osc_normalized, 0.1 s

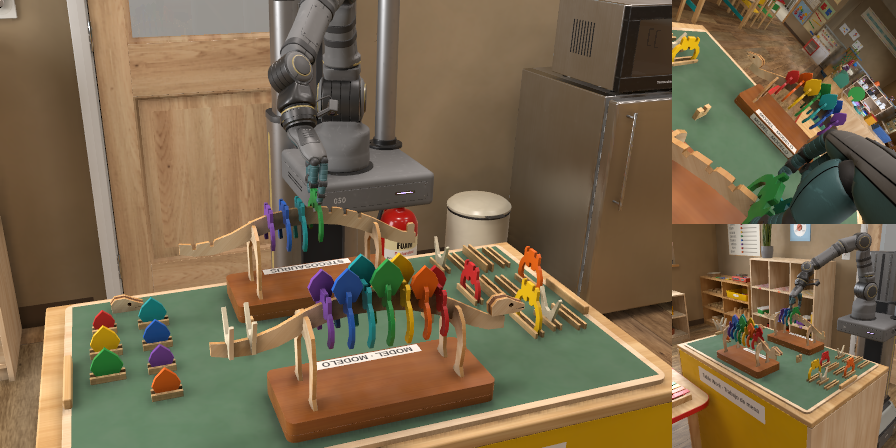R 447 -182 212, 0 0 -100, 100 -1 0, 28, tips 13 11 105, 13 65 106, 5 37 56. Base. Camera 1583 -530 653, -87 30 -39, 32 95 0

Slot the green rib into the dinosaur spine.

[-0.001, 0.001, -0.017, 0.000, 0.000, 0.000, 0.68, 0.000, 0.000, 0.000, 0.000, 0.000, 0.000, 0.000, 0.000, 0.000, 0.000, 0.000, 0.000]
